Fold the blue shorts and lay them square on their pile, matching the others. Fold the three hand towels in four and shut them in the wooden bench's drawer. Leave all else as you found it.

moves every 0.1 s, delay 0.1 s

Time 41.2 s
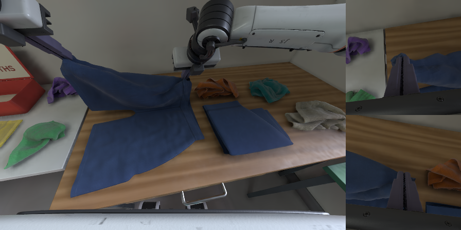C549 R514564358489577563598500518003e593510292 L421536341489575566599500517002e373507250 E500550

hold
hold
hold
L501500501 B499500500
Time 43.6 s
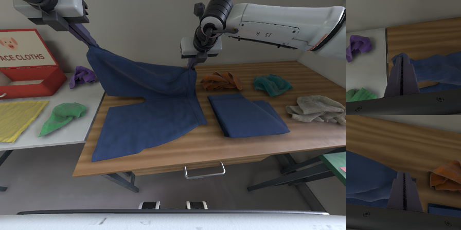C550 R524564381492577563599500512003e590514294 L430537370493575566599499511002e387500269 E500550

R508500516 L507499520 B483499507
R509500515500501500500 L508500520501501500500 B483500507
R508500515500501500500 L508499519500502500500 B484500507
R507499515500502500500 L507499519500502500500 B485500507
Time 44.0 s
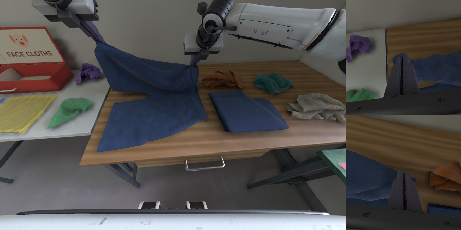C549 R527564388494577563600500510003e588515295 L433537378494575566600499509002e392500275 E500550

R508500514 L507500519 B485500507
R508500513500501500500 L507500518501501500500 B485500506
R508499512501501500500 L508499516501502500500 B485500506
R508499512501502500500 L508499516 B486500506
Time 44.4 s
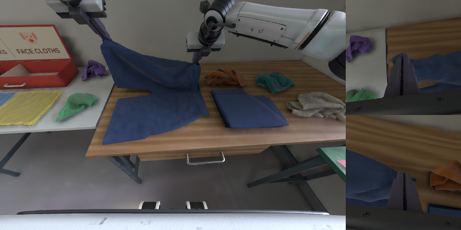C549 R531564394495577564600500508003e586516296 L436537386496575567600499507002e398500280 E500550

R508500512 L507500515500501500500 B488500505
R508500511500501500500 L507500514e514498509 B489500505
R507500510500501500500 L507500513500501500500e513498507 B489500504
R506499508 L506499512 B490500504
